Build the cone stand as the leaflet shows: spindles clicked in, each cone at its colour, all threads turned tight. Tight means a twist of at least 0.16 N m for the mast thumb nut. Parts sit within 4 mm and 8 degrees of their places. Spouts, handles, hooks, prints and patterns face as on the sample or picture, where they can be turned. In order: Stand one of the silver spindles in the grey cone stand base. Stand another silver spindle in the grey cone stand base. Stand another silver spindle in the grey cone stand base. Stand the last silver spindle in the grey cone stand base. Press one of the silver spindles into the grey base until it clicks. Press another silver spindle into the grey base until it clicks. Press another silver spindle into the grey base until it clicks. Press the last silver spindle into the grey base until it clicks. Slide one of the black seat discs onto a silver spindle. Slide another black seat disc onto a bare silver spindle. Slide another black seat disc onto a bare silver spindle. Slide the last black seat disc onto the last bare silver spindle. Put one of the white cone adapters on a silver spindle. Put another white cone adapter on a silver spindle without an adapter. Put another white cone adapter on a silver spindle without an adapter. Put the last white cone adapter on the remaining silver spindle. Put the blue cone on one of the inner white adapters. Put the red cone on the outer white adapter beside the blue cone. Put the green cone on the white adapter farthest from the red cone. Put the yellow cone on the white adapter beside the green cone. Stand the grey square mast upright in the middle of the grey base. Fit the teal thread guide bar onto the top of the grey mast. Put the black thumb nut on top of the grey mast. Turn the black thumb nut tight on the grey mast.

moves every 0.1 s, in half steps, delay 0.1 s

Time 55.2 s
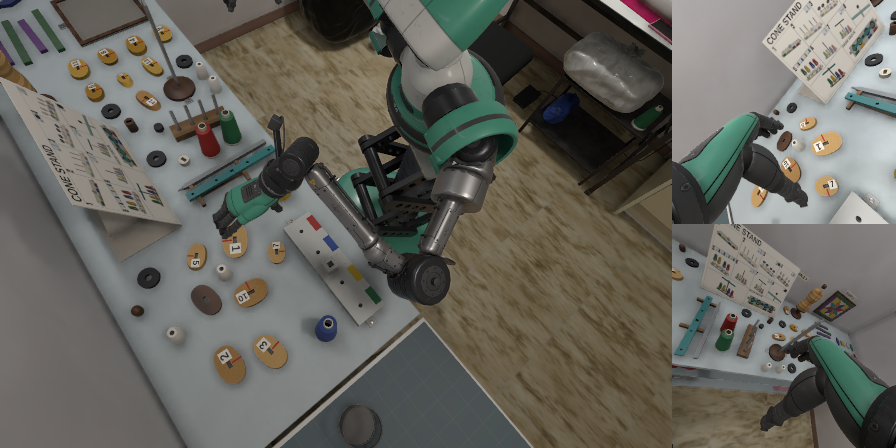C566 R458656467500600501404500471096t515488623i521606624m504606625r487607622l472604602e513657535 L465681333501600501595499530096t515512623i521394624m504394625r488393622l472396602e550675300

hold
R502492500 L502492500
R504476501e500486498 L502474502e496494511
R504458501498500502500e502470498 L502456502500500502500e498482519
R504444501e501458496 L502440502e499468523
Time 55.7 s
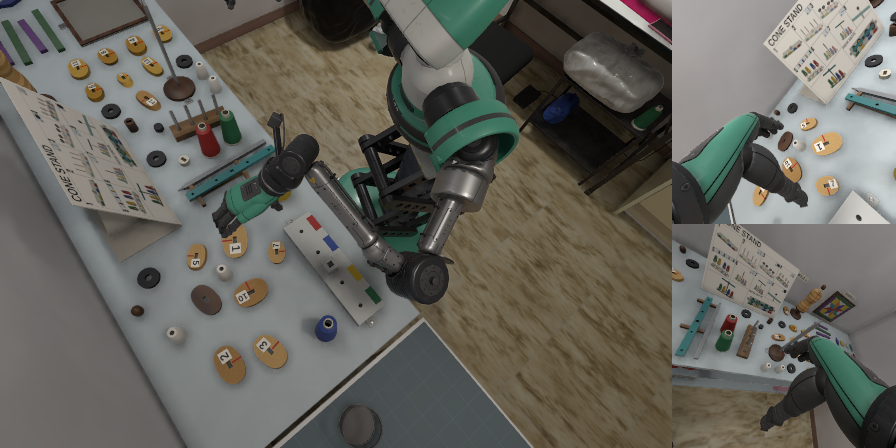C566 R458652467499600500404499471096t515488623i521606624m504606625r487607622l472604602e512654535 L465676334500600501595500530096t515512623i521394624m504394625r488393622l472396602e549673302

R504444501e494460491 L504444501e499466521
R502448500e494462491 L502448500e498464519
R498460500e499462494 L498460498e504466516
R498462498e501462496 L498462500e504468518
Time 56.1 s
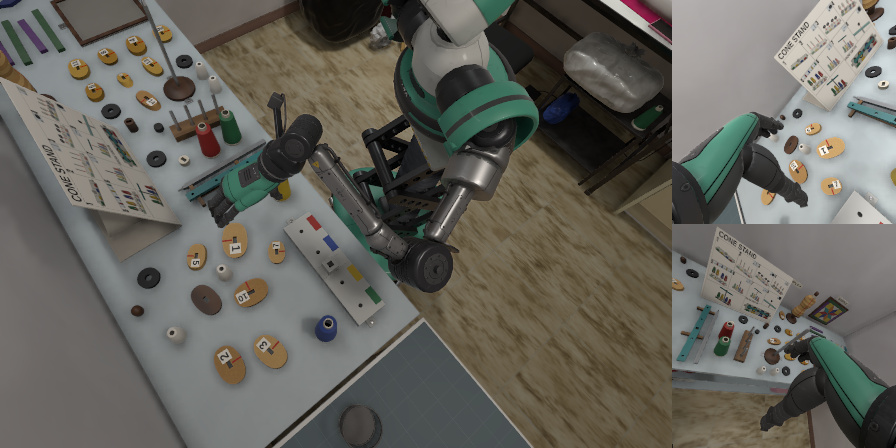C566 R459641467499600500404499471096t515488623i521606624m504606625r487607622l472604602e512647533 L466665334500600501595500530096t515512623i521394624m504394625r488393622l472396602e549666306

R498460498e501458496 L498460500e503468520
R498464498502500500500e505456497 L500464500e504470519
R496480501e511464502 L500484498e506480517
L498498498500500498500e501498514
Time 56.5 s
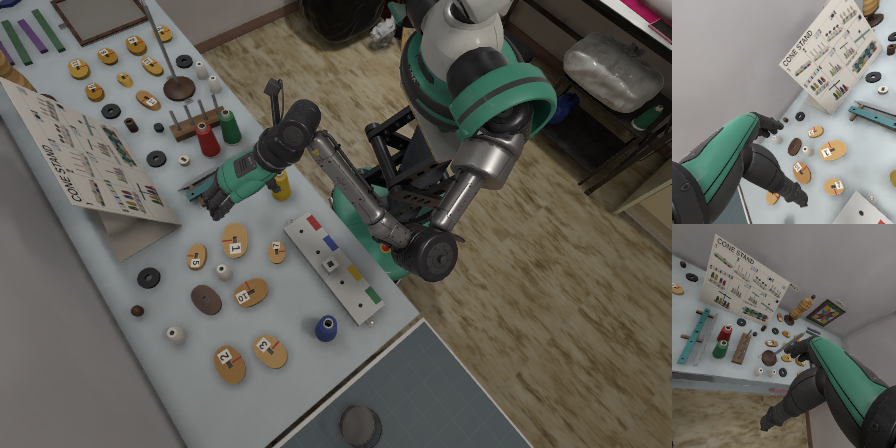C566 R458634467499600501404500471096t515488623i521606624m504606625r487607622l472604602e513638533 L465659333500600501595500530096t515512623i521394624m504394625r488393622l472396602e550660310

R498502498500500498500
hold
hold
hold
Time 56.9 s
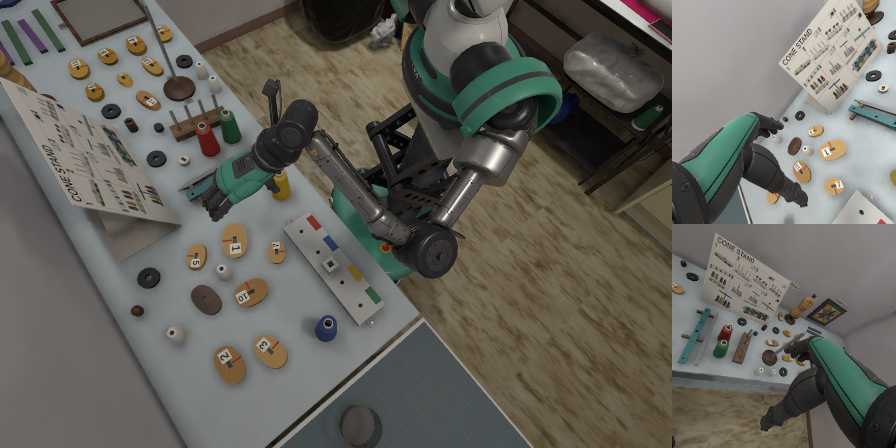C566 R457635467500600501404501471096t515488623i521606624m504606625r487607622l472604602e513638533 L465660333501600501595499530096t515512623i521394624m504394625r488393622l472396602e550661311

hold
Lr500501500
Li501500500m501500500r500518501l500505503
R500500500 Li502500500r500547490l503533507
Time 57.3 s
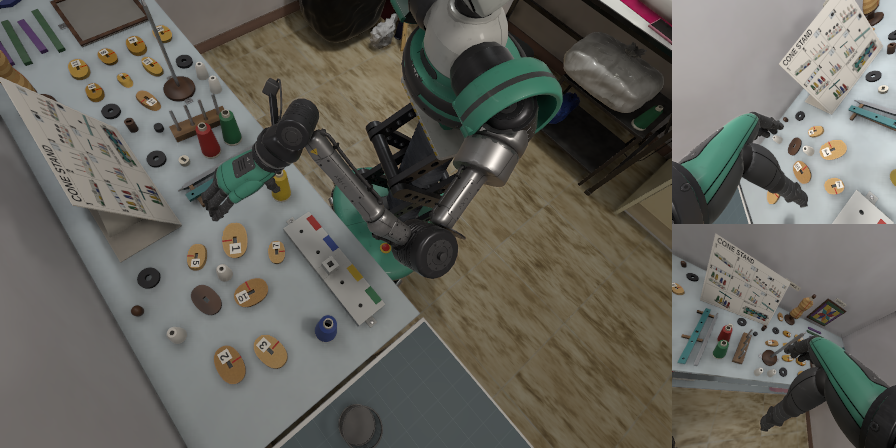C566 R458635467500600501404500471096t515488623i521606624m504606625r487607622l472604602e513638533 L465659333501600501595499530096t515512623i521394624m504394625r488397622l472396603e550661311

Lm502500500r502563461l507560489
Li502500500r502546449l507558460
Lr502520460l502531454
Ll501507470
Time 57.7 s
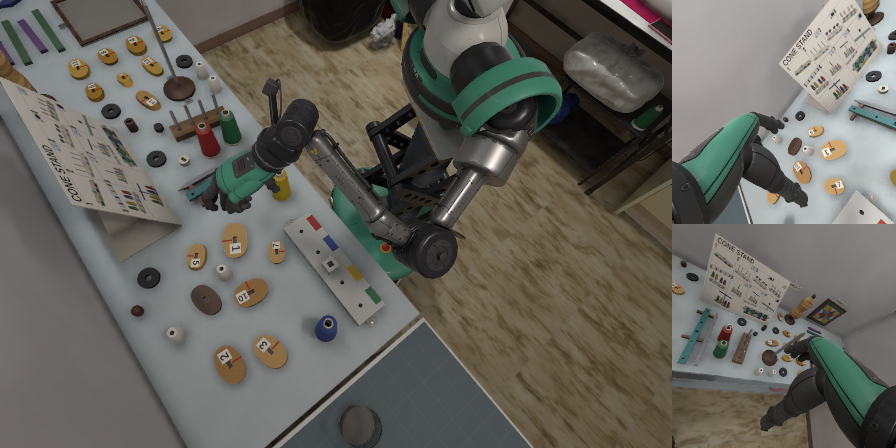C566 R458635467500600501404500471096t515488623i521606624m504606625r487607622l472604602e513638533 L465659333501600501595499530096t515512623i524395624m506394625r489460575l478462572e550661311

hold
R500498500t500502501i500498501m500498500r500498500l500499501 Lt500498501i500505501m500502500r500500495l501500495
R492496500494502501500t500507501i500493501m500492500r500492500l500495503 Lt500493501i500511501m500508500r500499495
R480492501488506501500t500511501i500489501m500488500r500488500l500492504 Lt500489501i500514501m500512500
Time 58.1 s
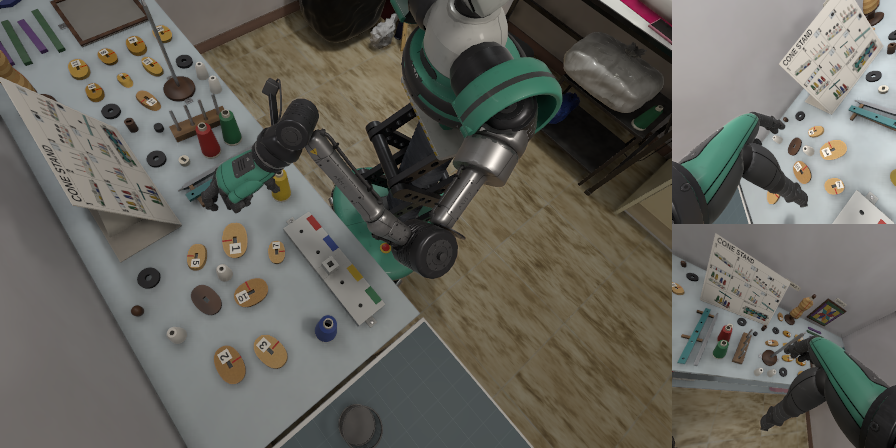C566 R457635467500600500404500472096t515491624i521603625m504604625r488604622l472603603e513638533 L465659333501600501595499530096t515510624i524400625m506396625r490460568l479461560e550661311

R466490502479512499500t500512501i500487500m500488500r500488500l500492504 Lt500488501i500512500m500512500
R453488502473514498500t500512500i500489500m500488500r500488500l501492504 Lt500488500i500511500m500512500
R445488502467516497500t500505500i500498500m500498500r500494500 Lt500488500i500511500m500512500
R440488506465518498500t500511500i500495500m500497500r500494500l501493502 Lt500488500i500511500m500512500
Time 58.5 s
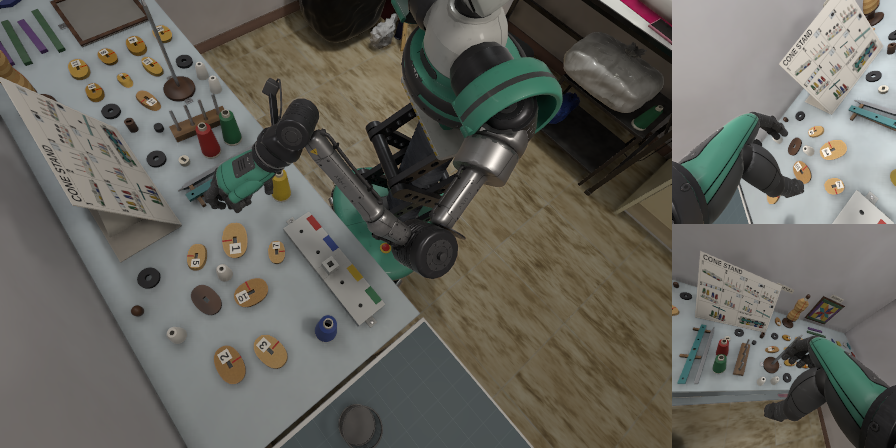C566 R448633466501598482402497481070t515504624i521589625m504590625r488589622l473592608e512639532 L465659333501600501595499530066t515495624i524416626m506412625r490460566l479461560e550661311

R438488508463520498500t500502500i500498500m500498500r500499500l500498501 Lt500488500i500511500m500512500
R439492512465520498500t500504500i500496500m500495500r500496500l499497500 Lt500489500i500512500m500512500
R440494514464520496500i500497500m500495500 Lt500490500i500512500m500512500
R438496516464522496500t500513499i500493500m500497500r500498500 Lt500490500i500506500m500511500
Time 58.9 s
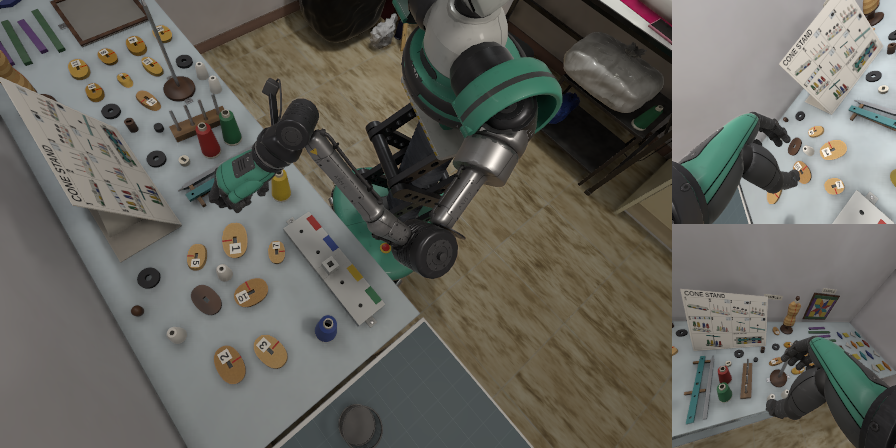C566 R436631467499591458400497495062t515509625i521586625m504586625r488585622l473585610e512641532 L465659333501600501595499530038t515481624i524430626m506427625r490460566l479461560e550661311

R439500520463522498500t500501500i500499500l500504499 Lt500491500i500505500m500505500
R439504522465522498500t500498500m500499500l500503499 Lt500497500i500502500m500504500
R440506526465522498500i500502500l499504499 Lt500496500
R443508528465522498500l499503499 Lt500495499i500504499m500504499r500500499
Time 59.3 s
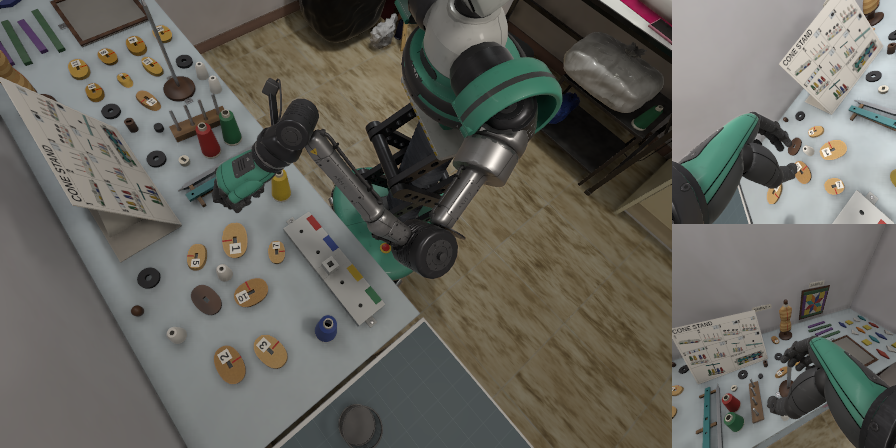C566 R423631471494577437401500510059t515510624i521584625m504585625r488585622l473587610e512643532 L465659333501600501595499530025t515474625i524435626m506434625r490460566l479461560e550661311

R444512531465522498500l499502499 Lt500498500i500500499m500501500r501500500
R446516533465522498500 Li500499500r501500500
R447520537465524498500l500499500 Lr500500501
R449524538467524497500l500498500 Lr499500500
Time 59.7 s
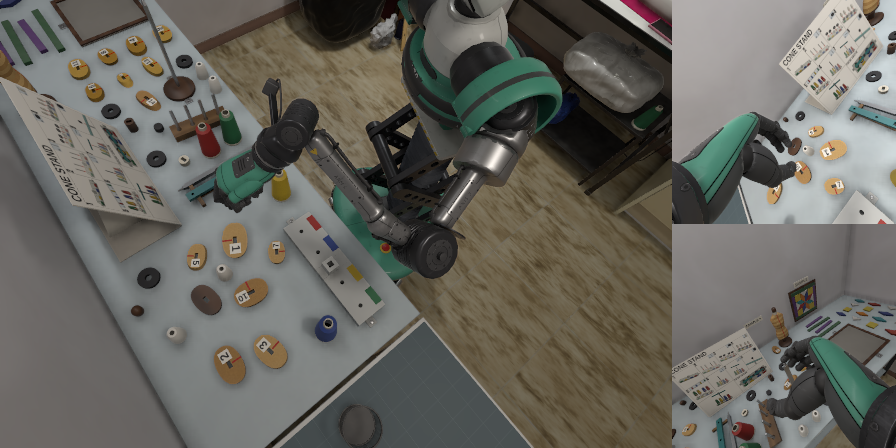C566 R411633476484560422403507525060t515509624i521584625m504585625r488585622l472588609e513646532 L465659333501600501595499530022t515472624i524434625m506435625r491460566l479461560e550661311

R452526542467524497500
R455528543465524498500
R457534547465524500500
R462536548467524499500
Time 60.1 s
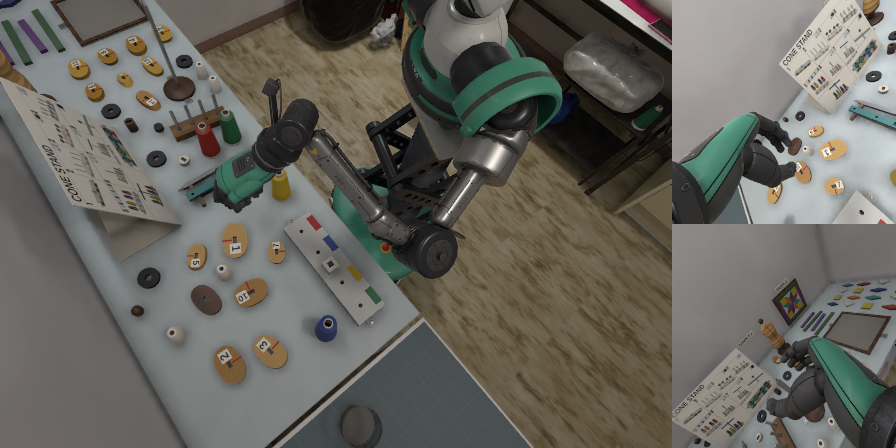C566 R401638485471540413409516537060t515509624i521584625m504585625r488585622l472586609e515650533 L465659333501600501595499530022t515472625i524434626m506435625r490460566l479461560e550661311

R467540551467526499500
R471542554467526499500
R476548555467526499500
R480548556467526501500
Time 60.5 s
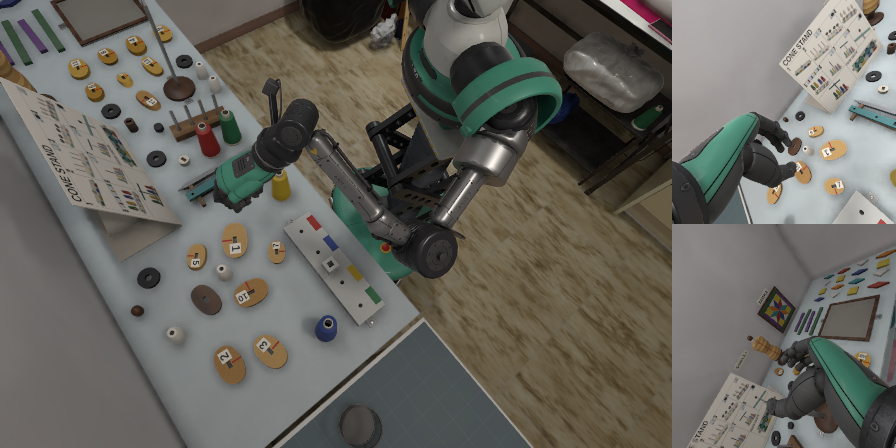C566 R394646495456520412416526548060t515509624i521584625m504585625r488585622l472586609e518653534 L465659333501600501595499530022t515472625i524434626m506435625r490460566l479461560e550661311

R486550556467526501500
R493550557466526502500
R499552558466526502500
R505554558468526503500e530526505
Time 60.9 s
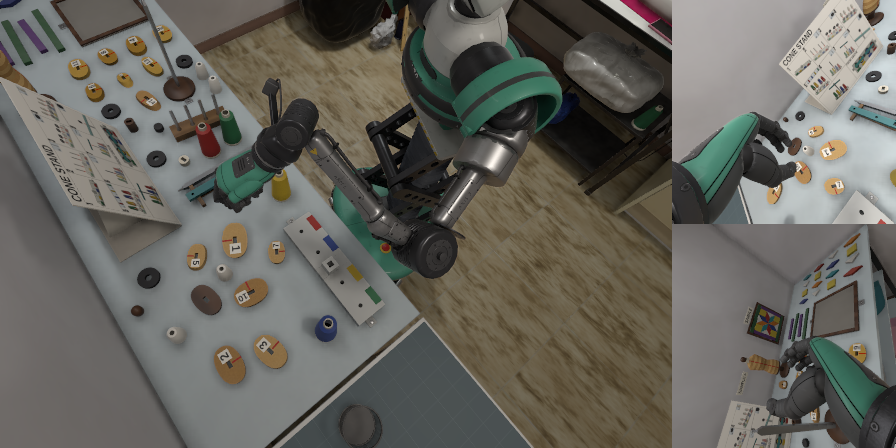C566 R392656507441499419425538555060t515509624i521584625m504585625r488585622l472586609e523656536 L465659333501600501595499530022t515472625i524434626m506435625r490460566l479461560e550661311

R511554559468526503500
R517554558468526503500
R523554556468526503500
R529554555468526505500
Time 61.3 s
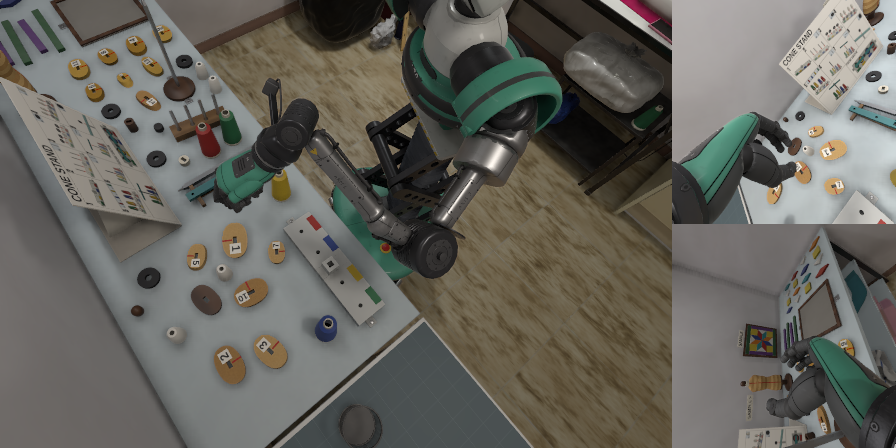C566 R394666519428481433434549558060t515509624i521584625m504585625r488585622l472586609e529660537 L465659333501600501595499530022t515472625i524434626m506435625r490460566l479461560e550661311

R535552554466526506500
R539554553466526504500
R543552552466524504500
R547554551468524503500
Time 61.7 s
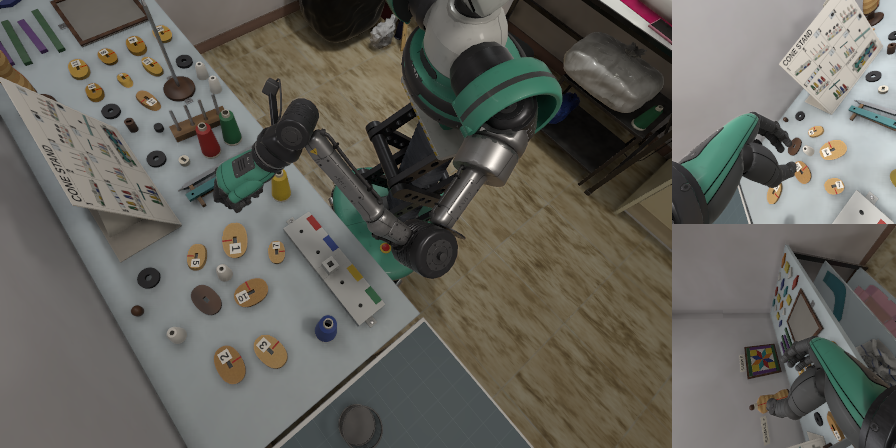C566 R401676530418466453443560556060t515509624i521584625m504585625r488585622l472586609e536659540 L465659333501600501595499530022t515472625i524434626m506435625r490460566l479461560e550661311

R552554548468526503500
R553552543468526503500
R556552540466524504500
R558552540466524504500
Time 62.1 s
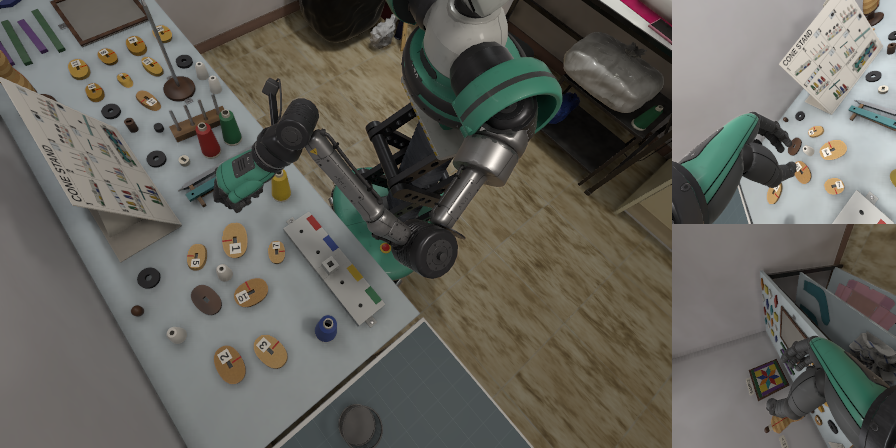C566 R411687541413456477451572550060t515509624i521584625m504585625r488585622l472586609e544665540 L465659333501600501595499530022t515472625i524434626m506435625r490460566l479461560e550661311

R560552538467526501500
R559552536467526501500
R561554531467524499500
R560554529467524499500
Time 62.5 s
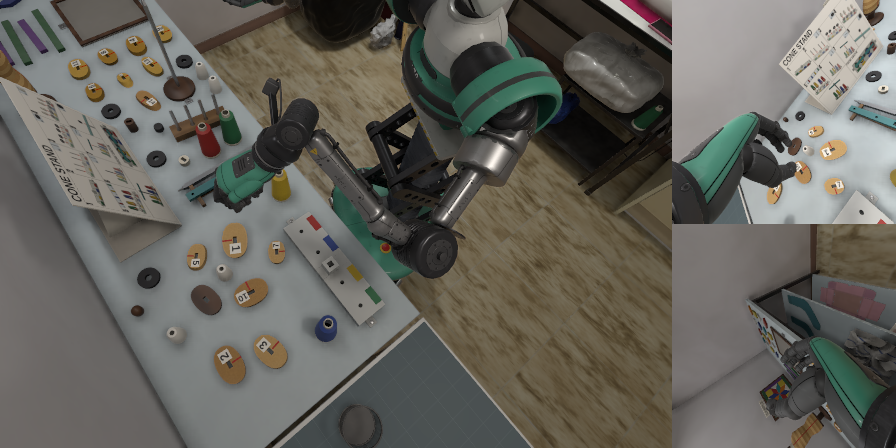C566 R423697549411454503459582539060t515509624i521584625m504585625r488585622l472586609e553670538 L465659333501600501595499530022t515472625i524434626m506435625r490460566l479461560e550661311

R562556527467526499500
R561556525467526499500
R563556523467526499500
R562556521467526499500
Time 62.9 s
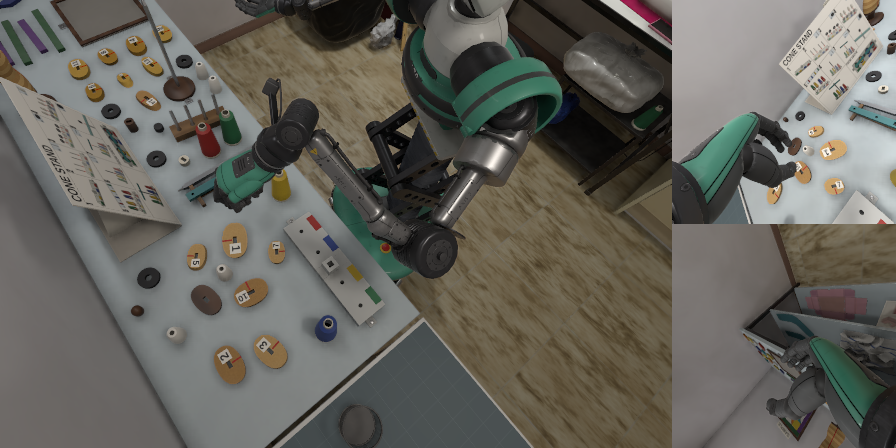C566 R436709556414459529466590526060t515509624i521584625m504585625r488585622l472586609e561674536 L465659333501600501595499530022t515472625i524434626m506435625r490460566l479461560e550661311

R563556516469526497500
R562556512469526497500
R562556510469526497500
R563558508469526497500
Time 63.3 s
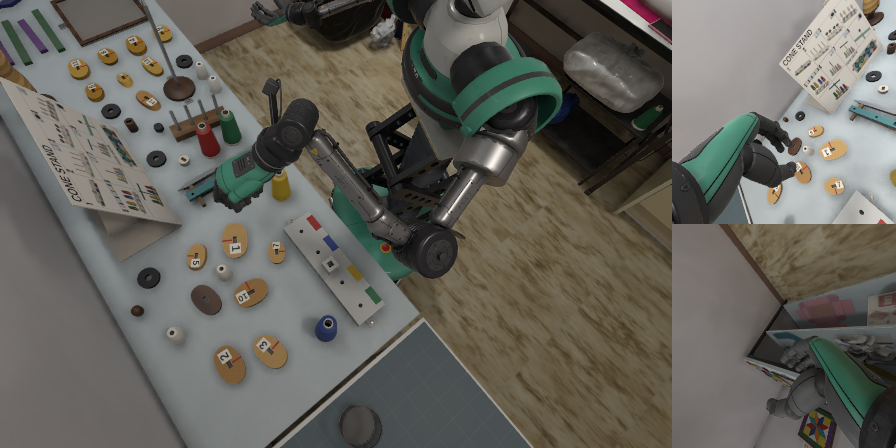C566 R449721560420470552471595511060t515509624i521584625m504585625r488585622l472586609e568677533 L465659333501600501595499530022t515472625i524434626m506435625r490460566l479461560e550661311

R563556504468526495500
R564556502468526495500
R563554498469528497500
R562554494469528497500
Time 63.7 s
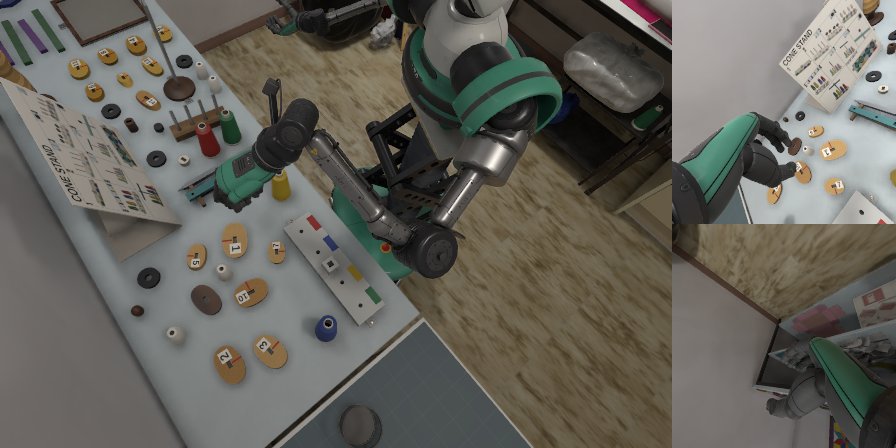C566 R462733561431486571475597495060t515509624i521584625m504585625r488585622l472586609e574679530 L465659333501600501595499530022t515472625i524434626m506435625r490460566l479461560e550661311

R561552490469528497500
R561552488468528495500
R560550484468528495500
R561548482470528497500
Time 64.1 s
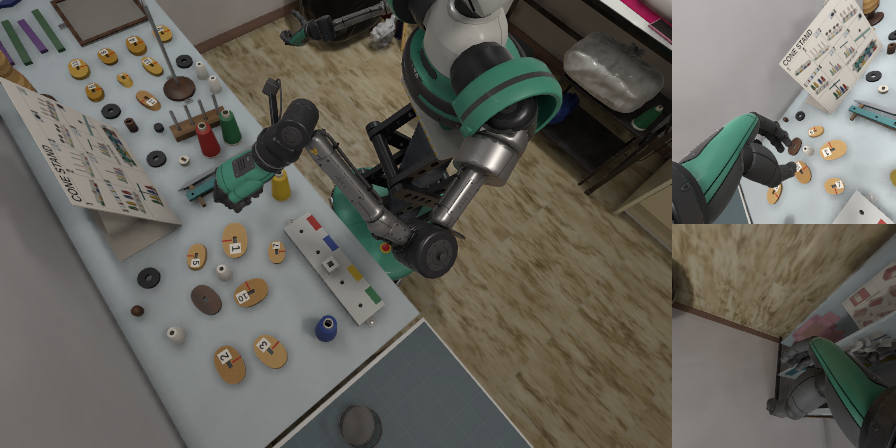C566 R475745559446505584475594478060t515509624i521584625m504585625r488585622l472586609e579681526 L465659333501600501595499530022t515472625i524434626m506435625r490460566l479461560e550661311

R561546480470528497500
R558544476469528497500
R557540472469528497500
R556540469470528497500
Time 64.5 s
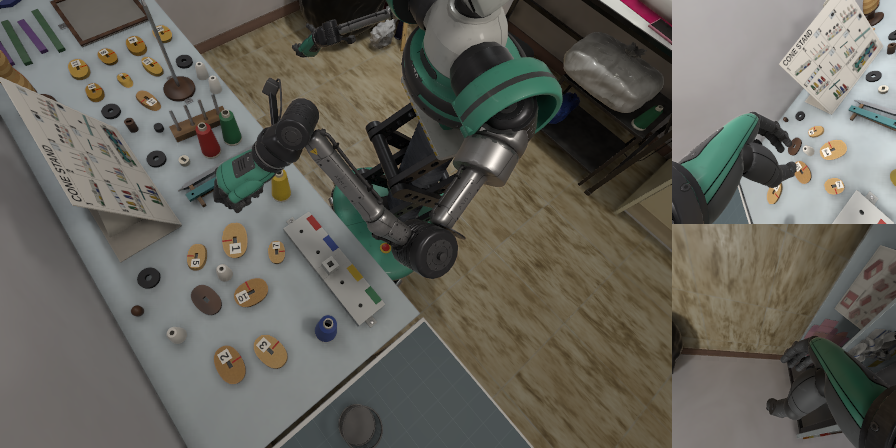C566 R488754555464525590471589464060t515509624i521584625m504585625r488585622l472586609e584683522 L465659333501600501595499530022t515472625i524434626m506435625r490460566l479461560e550661311

R556538467470528497500
R553534463469528497500
R553530461469528499500
R550528458471528498500
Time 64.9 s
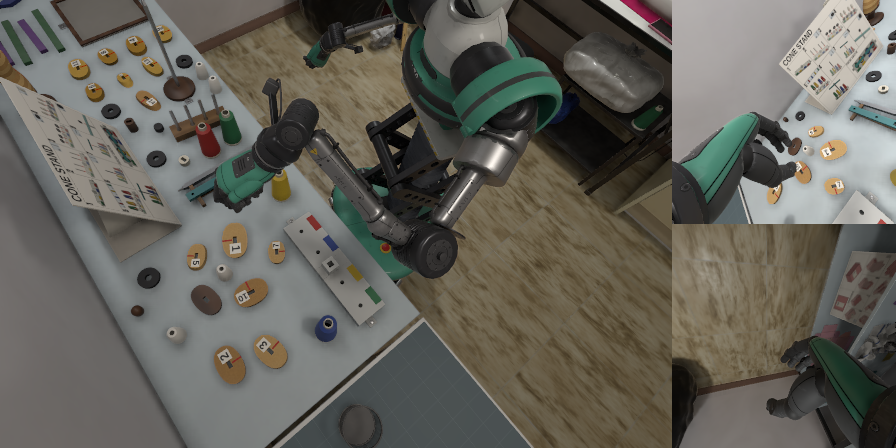C566 R499762548482545588465580452060t515509624i521584625m504585625r488585622l472586609e589684518 L465659333501600501595499530022t515472625i524434626m506435625r490460566l479461560e550661311

R549526456471530498500
R545522457471528498500
R530514471481518498500
R511506487492508500500
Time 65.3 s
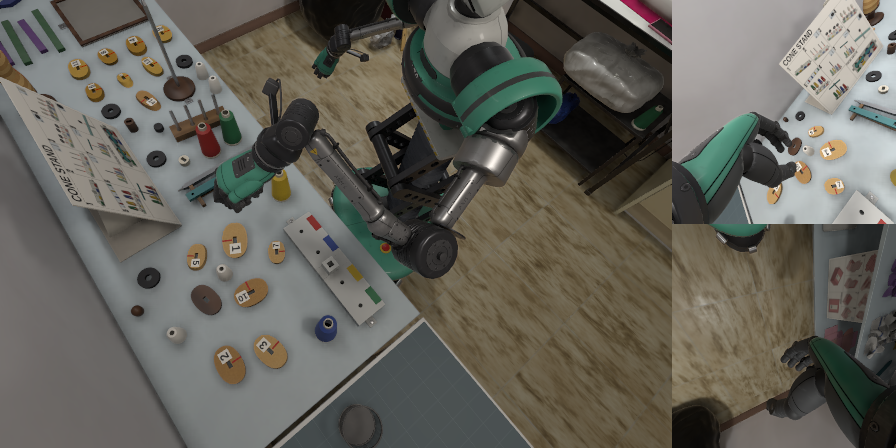C566 R509768540497560580457571445060t515509624i521584625m504585625r488585622l472586609e593684514 L465659333501600501595499530022t515472625i524434626m506435625r490460566l479461560e550661311

hold
hold
hold
R516506480489510498500
R532512460477522499500
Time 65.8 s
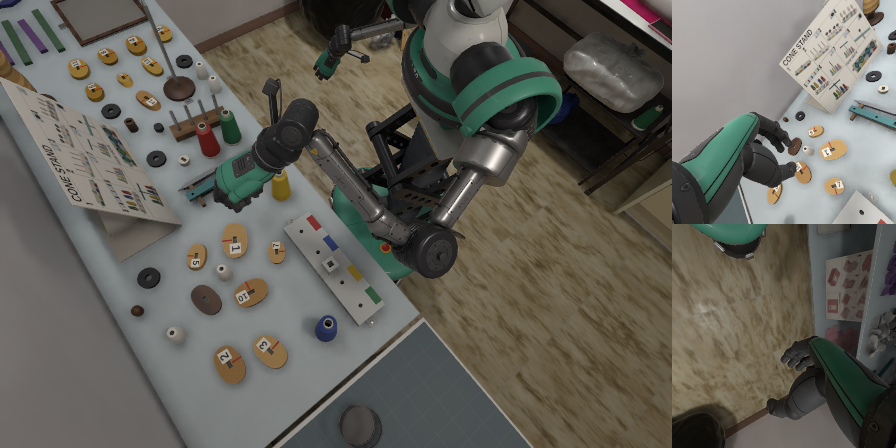C566 R509768539498561579456570445060t515509624i521584625m504585625r488585622l472586609e594684513 L465659333501600501595499530022t515472625i524434626m506435625r490460566l479461560e550661311

R541512447471530498500e525504468
R539508448469530499500e525504468
R535504447469530501500e526500469
R533504447471530500500e524490486
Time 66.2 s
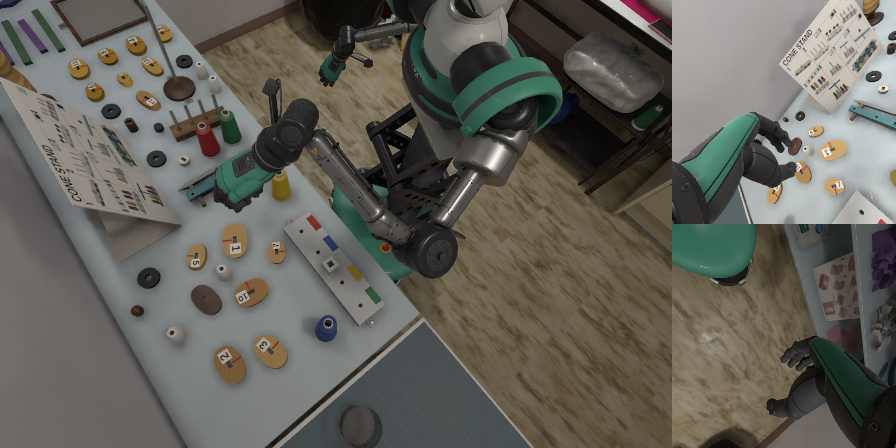C566 R518771529513576564445559441060t515509624i521584625m504585625r488585622l472586609e599685507 L465659333501600501595499530022t515472625i524434626m506435625r490460566l479461560e550661311

R531498446471530500500e520480499
R528496444471528500500e519474510
R526492445472528502500e519474510
R523492448472528502500e520480499
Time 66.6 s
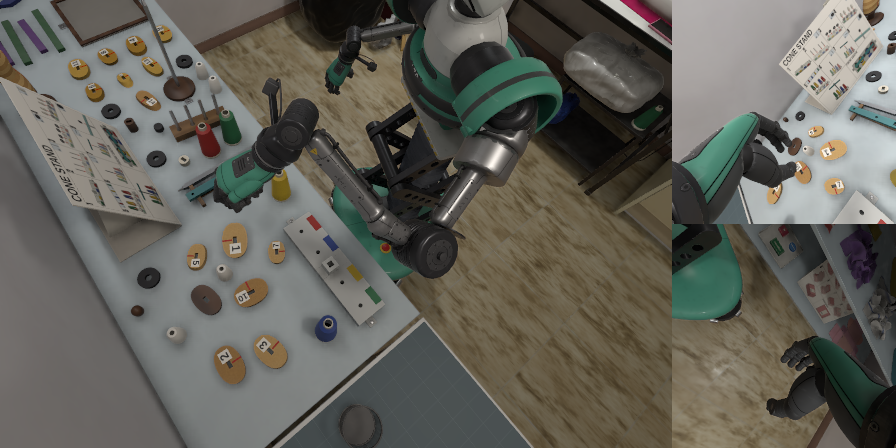C566 R524771517523587544433547443060t515509624i521584625m504585625r488585622l472586609e603680508 L465659333501600501595499530022t515472625i524434626m506435625r490460566l479461560e550661311

R516490455476524501500e516482500
R510488465480520501500e510480510
R509492475486514501500e507484511
R506494482490510500500
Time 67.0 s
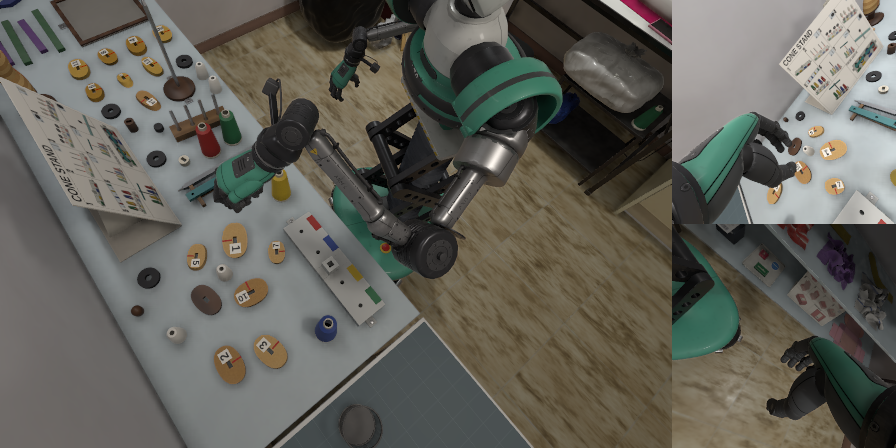C566 R528769507528593525424538448060t515509624i521584625m504585625r488585622l472586609e605677509 L465659333501600501595499530022t515472625i524434626m506435625r490460566l479461560e550661311

R505496487492508500500
R504494489494506501500
R503496493496504501500
hold
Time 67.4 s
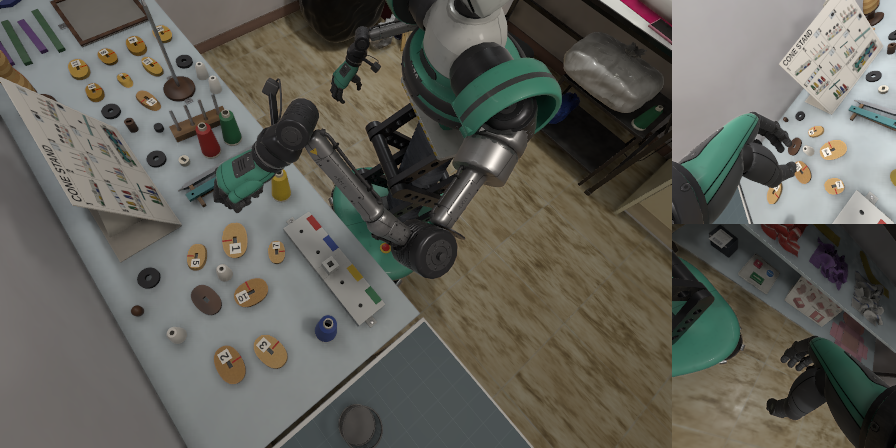C566 R529768504529594519421534450060t515509624i521584625m504585625r488585622l472586609e607676508 L465659333501600501595499530022t515472625i524434626m506435625r490460566l479461560e550661311

R500500500
hold
hold
B501498502
B506492507
